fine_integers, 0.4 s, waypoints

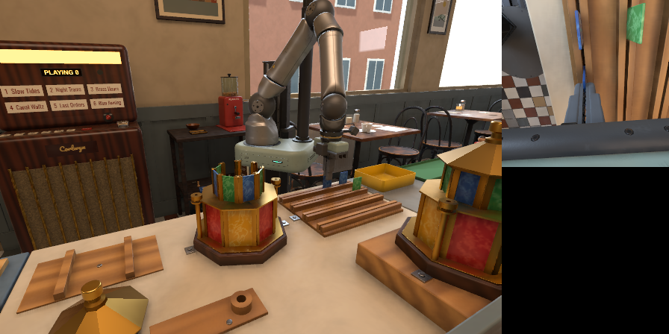R 228 329 57, 0 0 -100, 60 80 0, 2. Base. Camera 1059 485 362, -84 -45 -32, -46 89 -2
22758,32909,5700,9940,29793,-40,162,0,0,0

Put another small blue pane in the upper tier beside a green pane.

24107,32178,11169,9920,29807,-24,0,1,-1,-5
